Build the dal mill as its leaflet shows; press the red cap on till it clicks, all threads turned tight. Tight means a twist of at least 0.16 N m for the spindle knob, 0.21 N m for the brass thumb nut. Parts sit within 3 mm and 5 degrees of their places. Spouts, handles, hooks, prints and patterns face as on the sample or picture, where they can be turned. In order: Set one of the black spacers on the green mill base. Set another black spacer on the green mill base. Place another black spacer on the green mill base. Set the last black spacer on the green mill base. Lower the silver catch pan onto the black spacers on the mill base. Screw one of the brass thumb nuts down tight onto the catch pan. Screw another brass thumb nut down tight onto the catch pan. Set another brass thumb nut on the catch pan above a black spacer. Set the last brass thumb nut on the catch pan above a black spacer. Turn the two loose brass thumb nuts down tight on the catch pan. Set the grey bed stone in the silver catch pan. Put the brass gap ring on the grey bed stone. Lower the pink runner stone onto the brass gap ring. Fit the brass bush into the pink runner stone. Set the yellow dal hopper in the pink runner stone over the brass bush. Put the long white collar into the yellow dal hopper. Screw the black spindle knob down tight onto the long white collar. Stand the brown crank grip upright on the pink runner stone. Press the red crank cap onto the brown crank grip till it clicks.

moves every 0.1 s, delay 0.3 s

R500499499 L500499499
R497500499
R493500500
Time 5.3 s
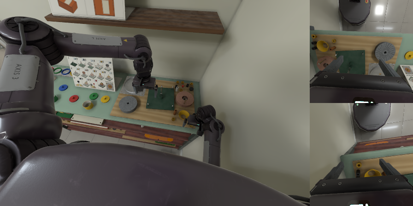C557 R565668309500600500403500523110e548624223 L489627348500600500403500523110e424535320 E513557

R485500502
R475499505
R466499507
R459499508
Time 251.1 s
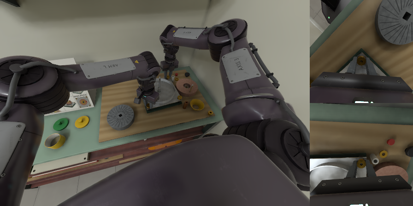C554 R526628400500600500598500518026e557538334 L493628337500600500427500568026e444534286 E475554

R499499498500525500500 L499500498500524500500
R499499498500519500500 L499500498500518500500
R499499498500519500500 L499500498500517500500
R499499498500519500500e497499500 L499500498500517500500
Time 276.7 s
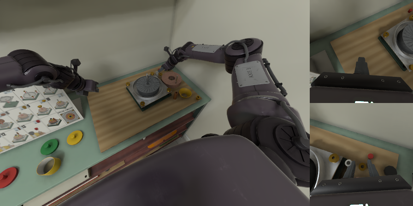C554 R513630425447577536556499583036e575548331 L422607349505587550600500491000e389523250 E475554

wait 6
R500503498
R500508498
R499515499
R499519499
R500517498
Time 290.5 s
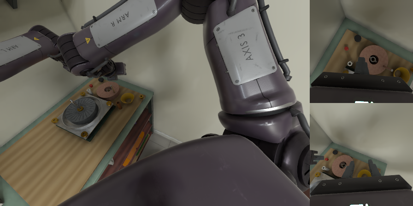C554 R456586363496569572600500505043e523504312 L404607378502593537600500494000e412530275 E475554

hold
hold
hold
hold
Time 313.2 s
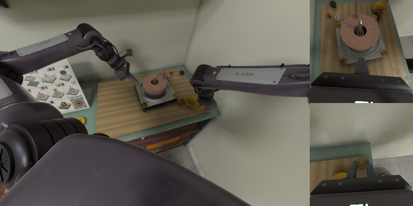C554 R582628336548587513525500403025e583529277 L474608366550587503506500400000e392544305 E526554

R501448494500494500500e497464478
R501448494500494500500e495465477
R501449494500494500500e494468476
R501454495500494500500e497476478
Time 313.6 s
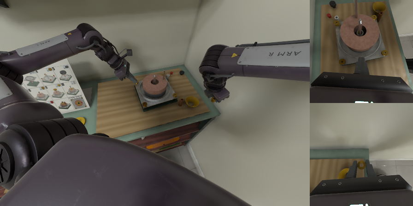C554 R583603335547587518536500407025e585508266 L474607367550587503506500400000e392544305 E526554

R501460495500495500500
R501471496500496500500
R501483497
R501492499500499500500
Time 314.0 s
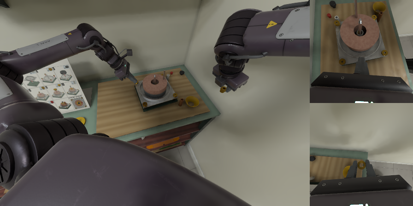C554 R583584333545587522543500410025e584498257 L474607367550587503506500400000e393544306 E526554

R501497499
hold
hold
hold
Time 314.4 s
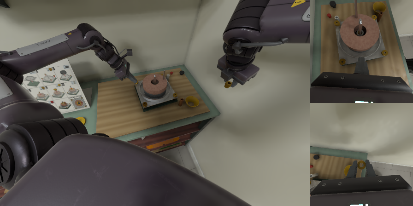C554 R583578333544587523546500411025e584495253 L474608367550587503506500400000e393543306 E526554

B500501506
B499503516
B498506527
B496509538
B496511547
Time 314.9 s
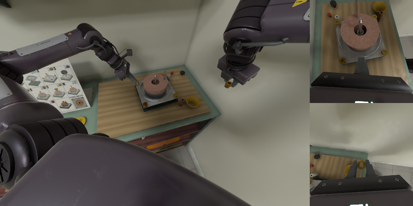C554 R583578333544587523546500411025e583495253 L474607367550587503506500400000e392544306 E526554

B495512556
B494513563
B494514568
B494515572
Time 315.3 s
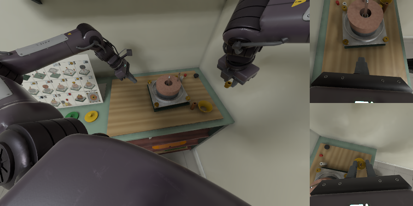C554 R583578333544587523546500411025e585495251 L474608367550587503506500400000e395544308 E526554

B493516575
B493516576
R499499498 B493516575
B493515573
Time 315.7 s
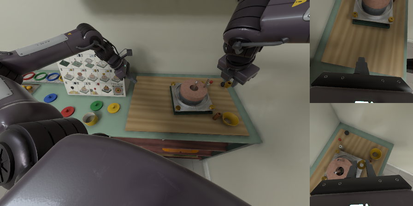C554 R583578333544587523546500411025e584495253 L474608367550587503506500400000e392544305 E526554

B494514568
B495513563
B495512556
B496510547
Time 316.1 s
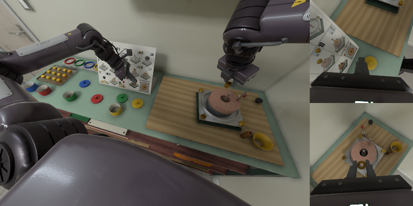C554 R583578333544587523546500411025e585495253 L474608366550587503506500400000e393544305 E526554

B497508537
B498506527
B498503517
hold
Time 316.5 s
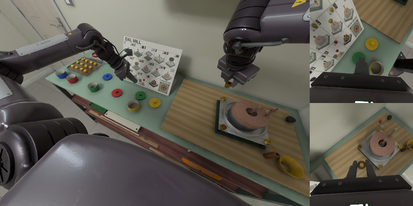C554 R583578333544587523546500411025e585495253 L475608367550587503506500400000e393544306 E526554

hold
hold
hold
hold
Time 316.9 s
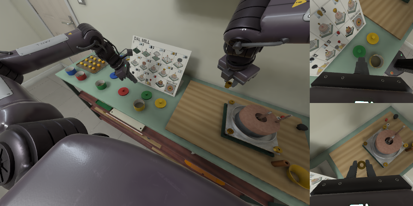C554 R583578333544587523546500411025e585495253 L475607367550587503506500400000e393543306 E526554

hold
hold
hold
hold
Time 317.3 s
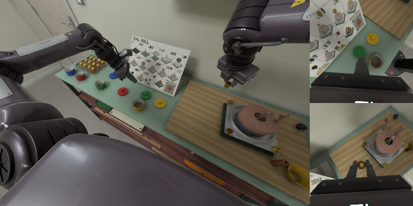C554 R583578333544587523546500411025e584495253 L474608367550587503506500400000e392544306 E526554

hold
E497500
E480500
E452500
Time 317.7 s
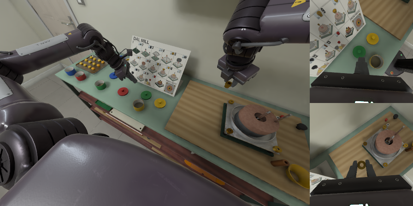C554 R583578333544587523546500411025e584495253 L474607367550587503506500400000e392544306 E526554

E418500
E390500
E372500
E370500
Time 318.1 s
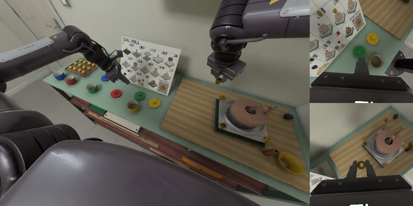C554 R570578342541587528557500418025e581495263 L458608362549587509518500402000e385544292 E519554

E382500
E408500
E443500
hold
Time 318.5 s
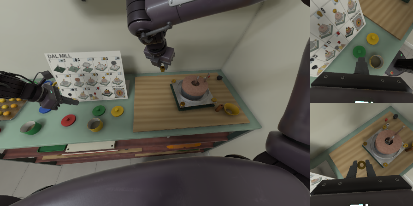C554 R504578362520587545591500459025e554495300 L398608322537587533567500425000e371544223 E488554

hold
hold
hold
hold
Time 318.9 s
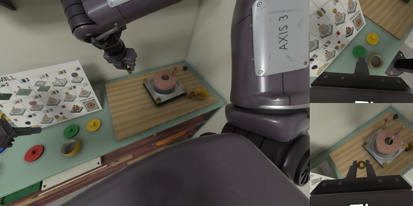C554 R471578359508587549599500483025e535495312 L379608292527587542584500445000e378544190 E473554

hold
R506501501500499500500
R512502504
R522505508500497500500
R531508512500495500500
R538510515500494501500
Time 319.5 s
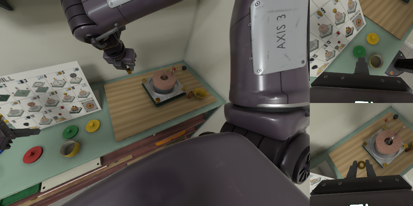C554 R473578359508587549599500485025e538495312 L378608292527587542584500445000e378544190 E473554

R542511517500494501500e540506507
R544512517500494500500e541507504
R543512516500494500500e544516507
R543512516500494500500e548525510
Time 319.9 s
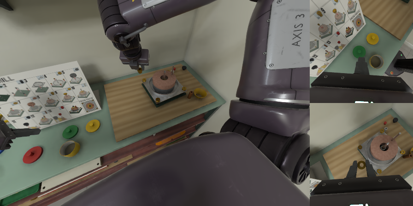C554 R488583366503587550600501493025e554497316 L378607292527587542584500445000e378544190 E473554

R543512517500494499500e549533510
R539511516500494500500e545536506
R534510513501495500500e536530501
R524506508501497500500e523520499
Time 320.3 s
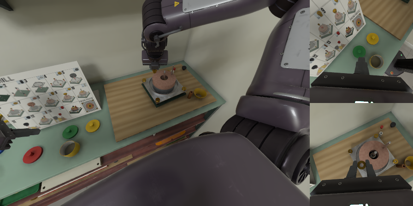C554 R507589374498587550600500503025e576507319 L378608292527587542584500445000e378544190 E473554

R514502504500498500500e513512499
R506500502e504506501
hold
hold
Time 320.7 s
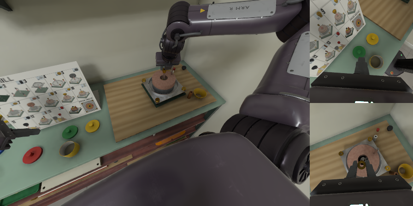C554 R517592378495587550600501508025e587516318 L378607292527587542584500445000e377544189 E473554

hold
hold
hold
hold
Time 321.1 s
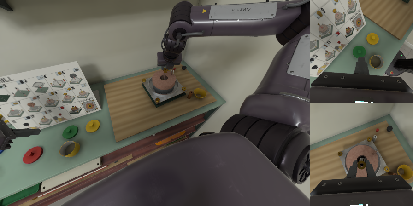C554 R518592378495587550600500509025e589518318 L378608292527587542584500445000e378544190 E473554

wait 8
R500500504
R500500509
R500500511
R500500511e494504505
R500503506e496507506
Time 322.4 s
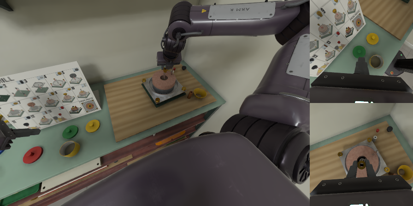C554 R517592380495587550600500509025e588518319 L378608292527587542584500445000e378544190 E473554

R501506501e498508505
R501508499
R501507499
R501505499
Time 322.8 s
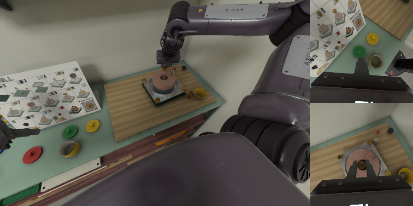C554 R517593383495587549600500509025e587520320 L378607292527587542584500445000e378544189 E473554

R501503499
R501502499
R501502499
hold
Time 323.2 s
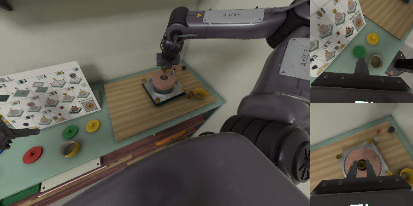C554 R517596384495587550600500509025e587521321 L378607292527587542584500445000e378544189 E473554

hold
hold
R501506499
R501513499e499509505
R501521499e499515507
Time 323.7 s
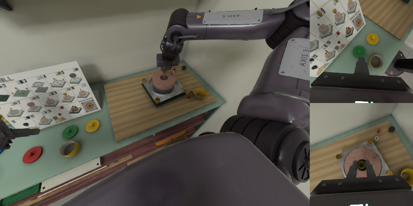C554 R517597383495587550600500509025e587522321 L378607292527587542584500445000e378544189 E473554

R501525499
R501521499
R501514499e499509504
R501509499e499510504
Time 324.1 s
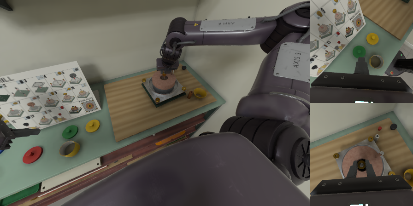C554 R517606383495587550600500509024e587527323 L378607292527587542584500445000e378544190 E473554

R501506499e499507503
Re499504502
hold
hold
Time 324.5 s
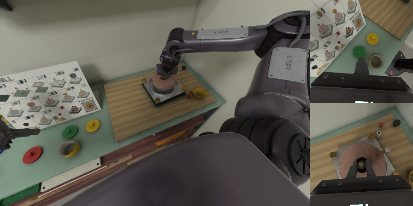C554 R517611383495587550600500509024e588530324 L378607292527587542584500445000e378544189 E473554

R501499499500500500510
R501499499500500500506
hold
hold
hold
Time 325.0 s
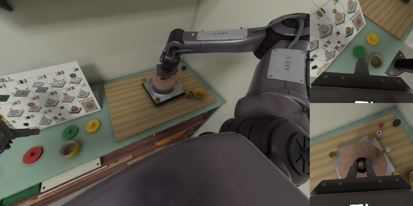C554 R517611383495587550600500509024e588531324 L378608292527587542584500445000e378544189 E473554

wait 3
R501494499
R502486499500499500540
R506475498502497500540
R514470495503494500540
R527472492502492500540
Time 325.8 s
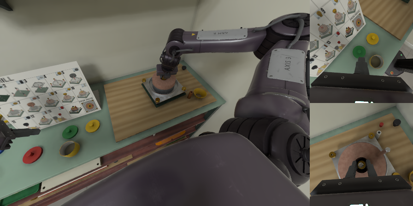C554 R517610383495587550600500509030e588530323 L378608292527587542584500445000e378544189 E473554

R539476491502492500540
R548482489503492500540
R549489488503492501540
R548494488503492501540
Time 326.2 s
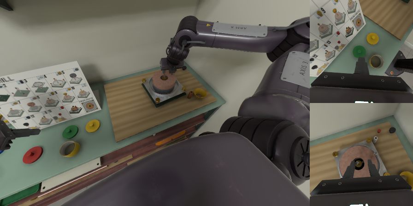C554 R523599382491585551598500518048e598532317 L378608292527587542584500445000e378544189 E473554

R546499488502492501500
R545507488502491501500
R544515489503490501500e514532451
R540524490503491501500e511522450
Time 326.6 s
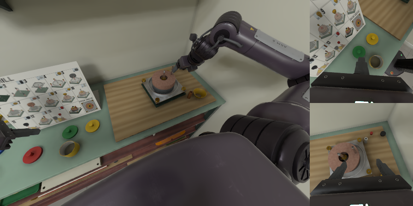C554 R546593376482582554595500531105e617555294 L378607292527587542584500445000e377544190 E473554

R536532490503492500500
R530537492503492501500
R526540492502492501500
R523537493502493501500e498511475
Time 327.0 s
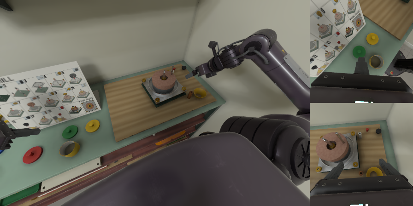C554 R565602372473580554590500544110e622568272 L378607292527587542584500445000e377543190 E473554

R519531494502494501500e497511483
R513522495502495501500
R508513497
R504505498
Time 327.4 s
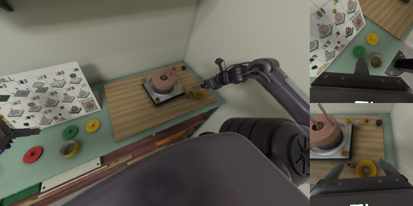C554 R575617369466578553585500553110e621572262 L378608292527587542584500445000e377543190 E473554

hold
R500499499
hold
hold
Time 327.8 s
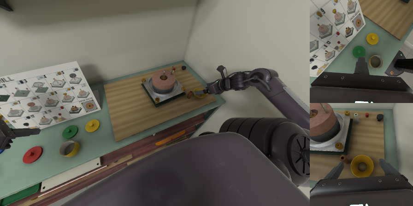C554 R579624368463577553582500557110e621573259 L378607292527587542584500445000e377543190 E473554

hold
R499499499
R499499499500499500500
hold
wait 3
